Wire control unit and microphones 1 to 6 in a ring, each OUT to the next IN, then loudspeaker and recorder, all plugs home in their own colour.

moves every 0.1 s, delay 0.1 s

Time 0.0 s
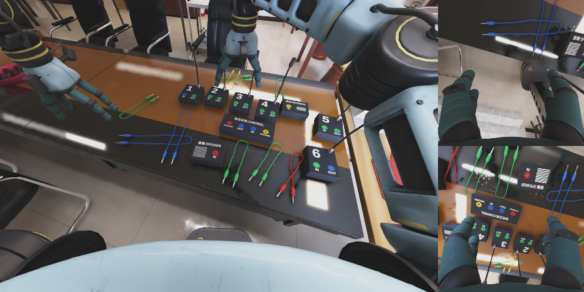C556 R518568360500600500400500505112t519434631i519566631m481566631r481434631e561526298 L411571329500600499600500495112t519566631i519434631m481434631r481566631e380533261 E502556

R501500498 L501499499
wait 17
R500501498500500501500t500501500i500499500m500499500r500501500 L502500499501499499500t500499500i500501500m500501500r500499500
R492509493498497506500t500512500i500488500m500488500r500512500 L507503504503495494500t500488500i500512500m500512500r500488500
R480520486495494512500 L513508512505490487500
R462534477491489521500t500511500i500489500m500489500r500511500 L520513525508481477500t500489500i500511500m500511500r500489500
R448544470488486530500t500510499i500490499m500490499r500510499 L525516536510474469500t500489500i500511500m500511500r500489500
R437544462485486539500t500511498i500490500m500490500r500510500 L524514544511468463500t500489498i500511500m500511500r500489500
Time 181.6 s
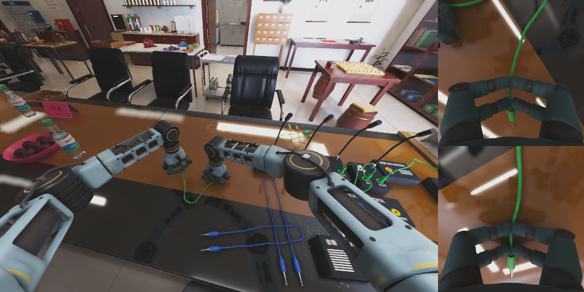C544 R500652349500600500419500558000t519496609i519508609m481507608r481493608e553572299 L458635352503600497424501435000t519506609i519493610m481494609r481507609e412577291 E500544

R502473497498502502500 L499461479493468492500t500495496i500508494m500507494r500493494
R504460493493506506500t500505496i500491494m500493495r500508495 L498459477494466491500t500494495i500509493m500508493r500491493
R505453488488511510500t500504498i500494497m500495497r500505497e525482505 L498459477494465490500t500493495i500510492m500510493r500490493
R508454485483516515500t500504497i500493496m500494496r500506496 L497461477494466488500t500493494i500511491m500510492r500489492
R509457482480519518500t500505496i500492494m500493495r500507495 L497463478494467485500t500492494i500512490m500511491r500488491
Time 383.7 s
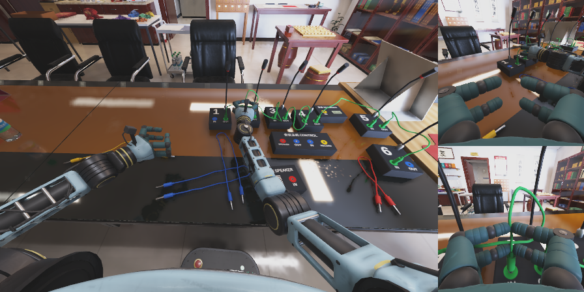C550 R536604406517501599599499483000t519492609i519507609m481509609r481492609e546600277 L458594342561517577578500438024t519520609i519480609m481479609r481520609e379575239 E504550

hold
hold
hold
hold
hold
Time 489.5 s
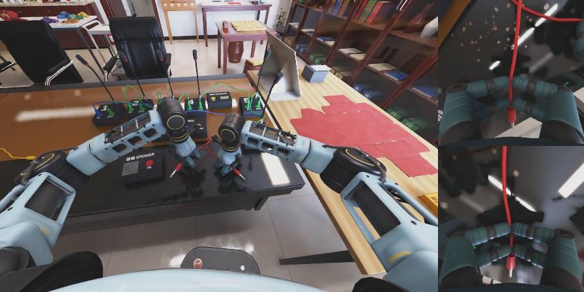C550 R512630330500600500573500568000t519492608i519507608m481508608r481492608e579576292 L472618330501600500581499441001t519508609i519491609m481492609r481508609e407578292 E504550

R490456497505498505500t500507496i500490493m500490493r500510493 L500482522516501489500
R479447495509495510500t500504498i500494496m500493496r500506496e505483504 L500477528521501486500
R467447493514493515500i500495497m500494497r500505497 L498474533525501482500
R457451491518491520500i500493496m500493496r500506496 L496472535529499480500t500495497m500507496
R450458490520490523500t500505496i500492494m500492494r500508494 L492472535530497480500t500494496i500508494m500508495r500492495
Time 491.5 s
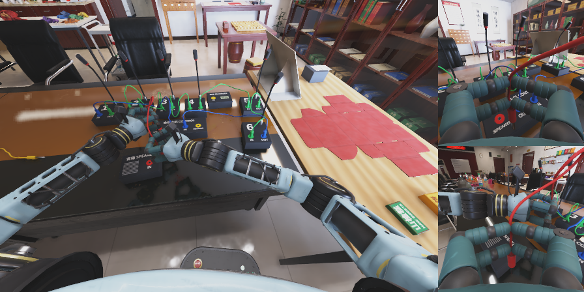C550 R449588329409513540540500591000t519493609i519507608m481508609r481492609e570596283 L437589368543505590590501457000t519508609i519492609m481492609r481508609e381580249 E504550

R495501501503499506500t500507495i500490493m500490492r500510492 L498504524t500496497i500506496m500505496r500495496
Rt500504497i500494496m500493495r500506495 L504503518t500495497i500507496m500506496r500494496
Rt500504498i500495497m500495497r500505497 L504501510t500494496i500508494m500507495r500493495
L503500503t500495497i500506496m500506496r500494496
R500499499m500494496 L502500500
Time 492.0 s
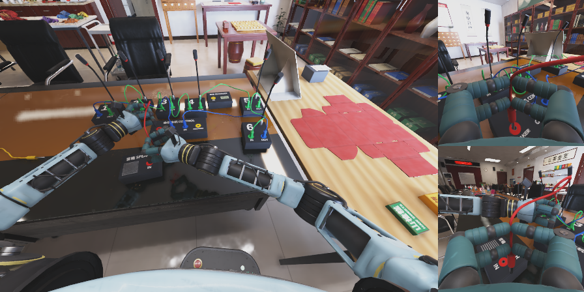C550 R446588329408503539539500592000t519492609i519508609m481508609r481492609e567599281 L434591376550503586586502450000t519508609i519491609m481492609r481508609e382579256 E504550

Rr500506496
hold
Ri500494496
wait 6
L504501498
L505503497
L506505498
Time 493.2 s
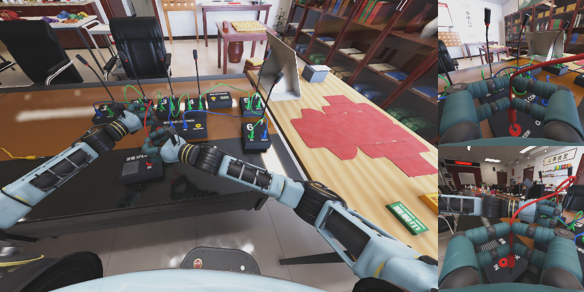C550 R446588329408503539539500592000t519492609i519508609m481508609r481492609e567598281 L434591377550504586586502450000t519508609i519491609m481492609r481508609e383579257 E504550

L504506500
L503506501
L503506501
L503505501
L503505501
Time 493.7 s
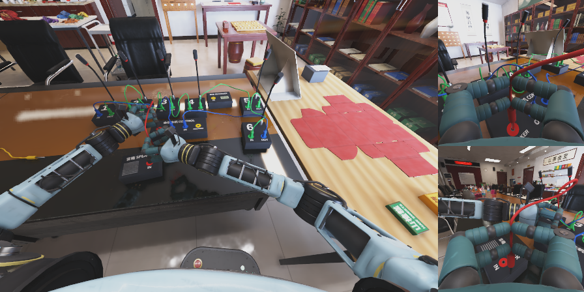C550 R446588330408503539539500592000t519492609i519508609m481508609r481492609e567598281 L436594377550504586586502450000t519508609i519491609m481492609r481508609e384582257 E504550

L502505500500500501500
L501506499
hold
hold
hold
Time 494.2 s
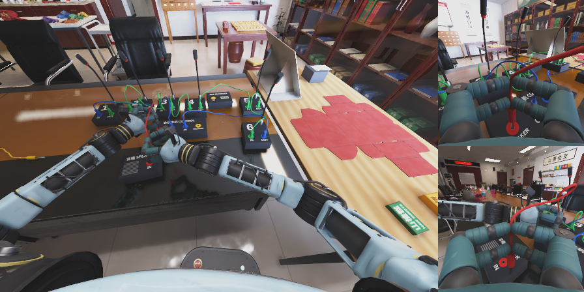C550 R446588329408503539539500592000t519492609i519508609m481508609r481492609e567598281 L436596377550504586586502450000t519508609i519491609m481492609r481508609e385583258 E504550

hold
L501504499
L501510498
L501515498
L501517498
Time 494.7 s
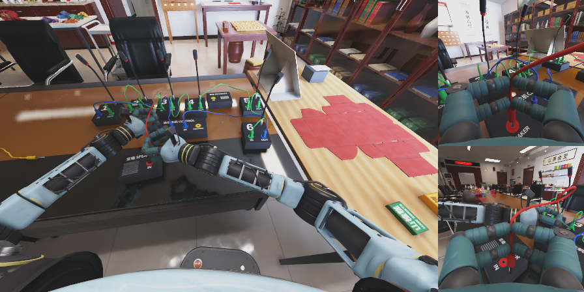C550 R446588330408503539539500592000t519492609i519508609m481508609r481492609e567599281 L436598377550504586586503450000t519508609i519491609m481492609r481508609e385584258 E504550

L501518499i500508495m500507495r500493495
L501517499t500494496i500509494m500508494r500492494
L501517499t500493495i500510493m500509493r500491493
L500514500i500511492m500510492r500490492
Lt500492494i500512491m500511491r500489491
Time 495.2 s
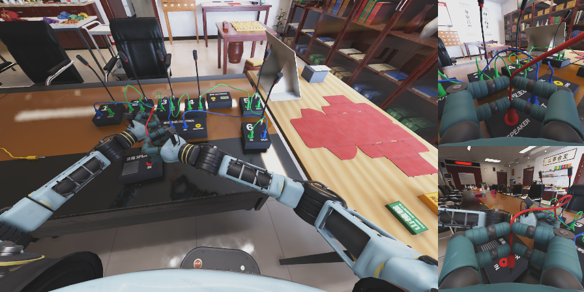C550 R445588330408503539539500592000t519492609i519508609m481508609r481492609e567599281 L436603377550503586586503450000t519508609i519491609m481492609r481508609e387588258 E504550

L500510500m500512491r500488491
hold
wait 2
L500510500
L500511500
L500511500i500513490
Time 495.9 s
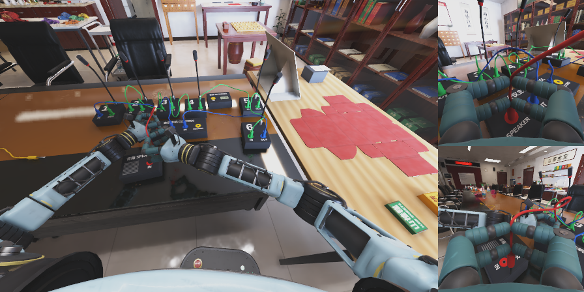C550 R445588330408503539539500592000t519492609i519508609m481508609r481492609e566598282 L436604378550504586586503450000t519508609i519491609m481492609r481507609e387588259 E504550

L501509501t500493495i500510493m500509494r500492494
L501503501t500494496i500508494m500506495r500494495
L501498501
L501497501t500499497i500504496m500502497r500498497
L501497501t500506499i500495499m500494500r500506500
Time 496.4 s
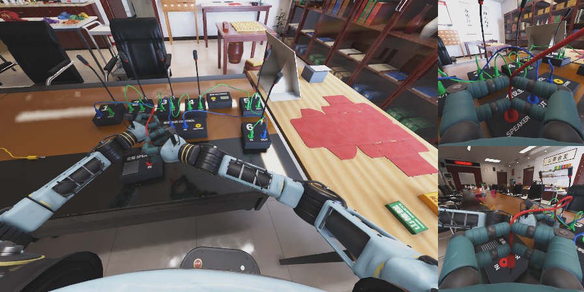C550 R445588330408503539539500592000t519492609i519508609m481508609r481492609e567598281 L436604377550505586586503450000t519508609i519491609m481493608r481507608e387588258 E504550

Lt500512500i500490500m500488502r500512502
Lt500512501i500488501m500487502r500513502
hold
Lt500503500i500496500r500505500
Lm500498500r500501500
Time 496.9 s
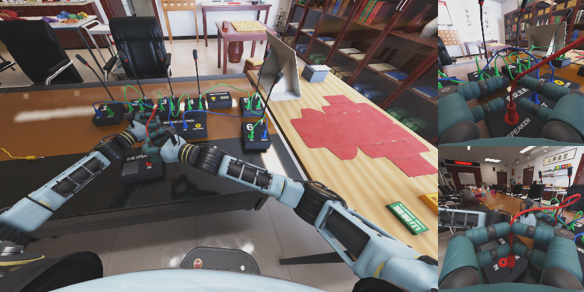C550 R446588330408503539539500592000t519492609i519508609m481508609r481492609e567598281 L437603377550504586586503450024t519520609i519480609m481481609r481520609e387588257 E504550

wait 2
R491504502 L494497488500500499500
R483507505 L486494476499499498500
R480508505 L473491465499493498500
R484507504t500504497 L464488462498487499500
Rt500505496i500492495m500492495r500508495 L459486467495479501500
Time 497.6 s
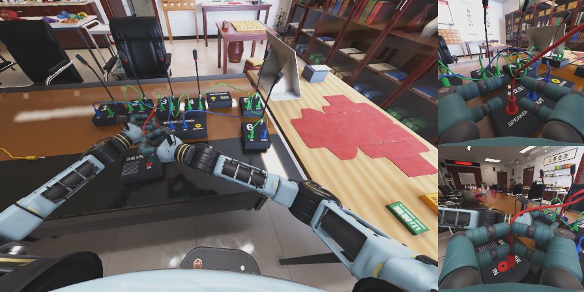C550 R441590331408503539539500592000t519492609i519508609m481508609r481492609e563598281 L432602372549504587587500451024t519520609i519480609m481479609r481520609e385586251 E504550

Rt500504497i500494496m500494496r500506496 L459484475490473503500
L463483483485470504500
L467483487480470504500
L471483488476472503500
L474483486473474502500
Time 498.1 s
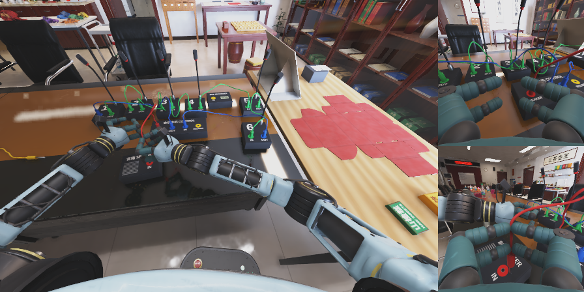C550 R439591332408503539539500592000t519492609i519508609m481508609r481492609e561598282 L416597363517519597598499483024t519520609i519480609m481479609r481520609e381582238 E504550

L476482478470478500500
L478481469468483499500
L482481460468490498500
L487482456470497498500
L491485459474501498500
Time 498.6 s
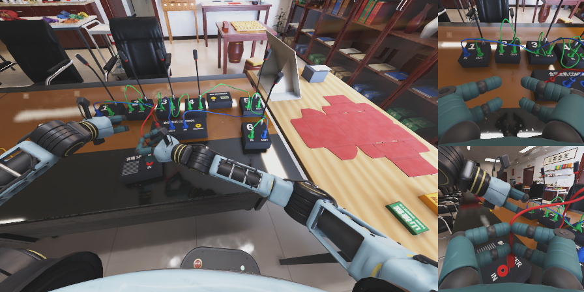C550 R439591332408503539539500592000t519492609i519508609m481508609r481492609e560598281 L405591354491555583599499512024t519520609i519480609m481479609r481520609e377570240 E504550

L493487465479503498500
L495490474485502498500
L497493482490502499500
L499496489
hold
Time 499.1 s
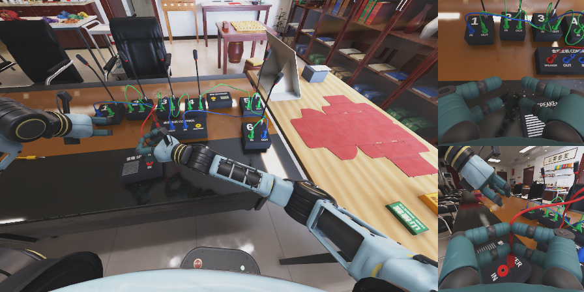C550 R439591332408503539539500592000t519492609i519508609m481508609r481492609e561598282 L402587341494575566600500510024t519520609i519480609m481479609r481520609e377570238 E504550

L501499497498500500500
hold
L501499499
hold
hold
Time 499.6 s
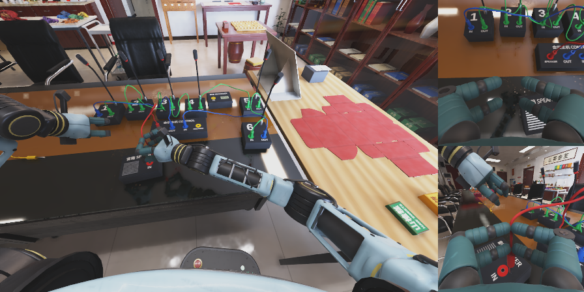C550 R439591332408503539539500592000t519492609i519508609m481508609r481492609e561598281 L401587340494577564600500509024t519520609i519480609m481479609r481520609e377570239 E504550

R496500495
R493501491500500499500
R491502489
R492503490
R493504494
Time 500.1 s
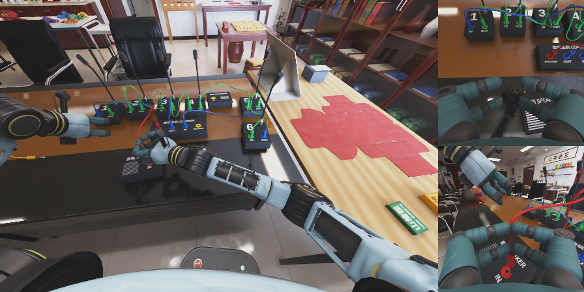C550 R437592330408504539539500592000t519492609i519508609m481508609r481492609e559599280 L401587340494577563600500509024t519520609i519480609m481479609r481520609e377570239 E504550

R495505497
R496506499
R497506499
R497506499
R498505499
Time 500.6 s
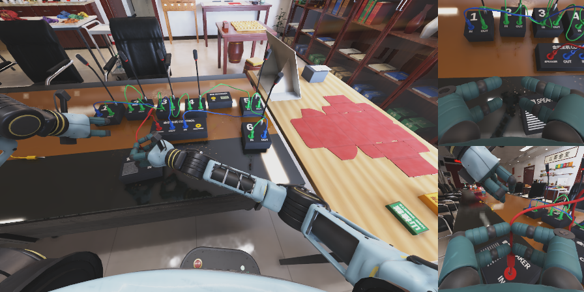C550 R435594329408504539539500592000t519492609i519508609m481508609r481492609e556600279 L401587340494577563600500509024t519520609i519480609m481479609r481520609e377570239 E504550

R499505499
R501505499
hold
R502502499
hold
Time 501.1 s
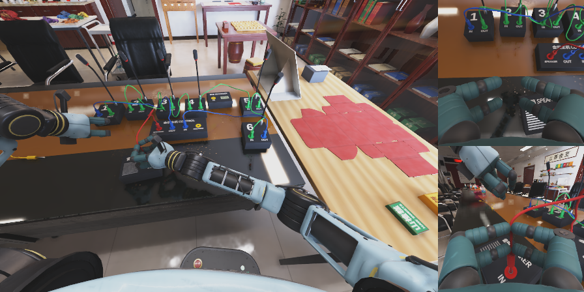C550 R434596329408504539539500592000t519492609i519508609m481508609r481492609e556601278 L401587340494577564600500509024t519520609i519480609m481479609r481520609e377570239 E504550

hold
hold
R501505499
R500510499
R500515499
R500517499
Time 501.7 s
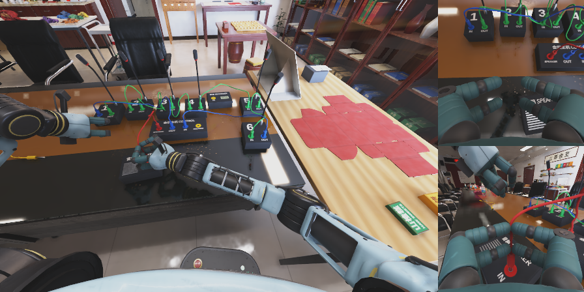C550 R434598329408504539539500592000t519492609i519508609m481508609r481492609e556601278 L401587340494577564600500509024t519520609i519480609m481479609r481520609e377570239 E504550

R500519499t500505496i500493495m500493495r500507495
R500518499i500492494m500492494r500508494
R500518500t500506495i500491493m500491493r500509493
R501517501t500507495i500490493m500490492r500510492
R500513501t500505497i500493496m500493496r500506496
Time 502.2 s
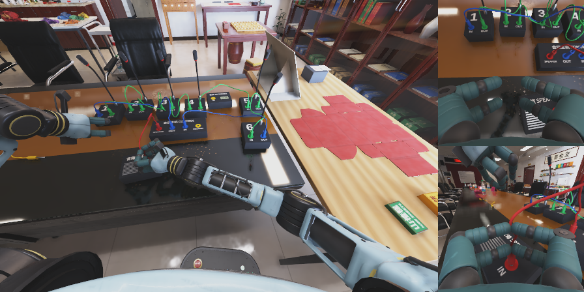C550 R434603329408504539539499592000t519493609i519507608m481508608r481493608e554603277 L401587341494577564600500509024t519520609i519480609m481479609r481520609e377570239 E504550

Rt500503498i500496498m500497498r500503498
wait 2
Rt500503498m500496498
hold
R500508500
R500510500
hold
R500509500
R500505500
R500501500t500502498
